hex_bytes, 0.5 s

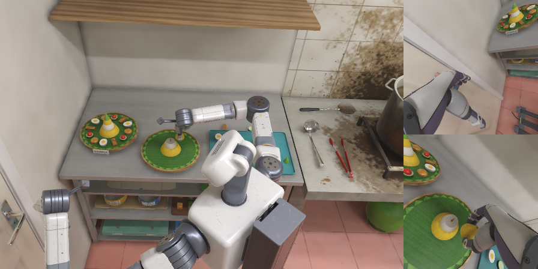R -61 1133 1202, 0 100 0, -10 0 99, 36, tips 15 21 124, 24 71 126, 6 72 125, -10 42 59, -22 40 53. L -452 1023 669, 0 100 0, 72 0 -70, 96, tips 15 12 123, 21 -106 124, 4 -106 125, -13 -107 122, -28 -104 102. Base. Camera 1268, 3 68 73, 100 -4 0

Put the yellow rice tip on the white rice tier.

99F8FF843800800800C7D800800800800800800800800800800800800800800800800800800800800800000800800800800800800800800800800800800800800800800800800
